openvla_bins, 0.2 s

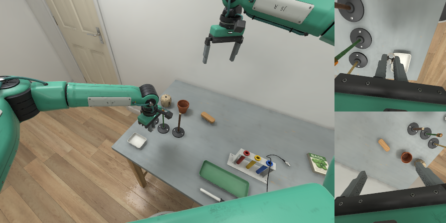R 215 -219 567, 0 69 73, -99 12 -12, 110. L -77 81 675, -2 67 74, -58 59 -56, 15. Camera 1474, 0 -69 -73

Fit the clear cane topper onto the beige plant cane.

128 128 128 128 128 128 255 126 102 127 112 137 106 0
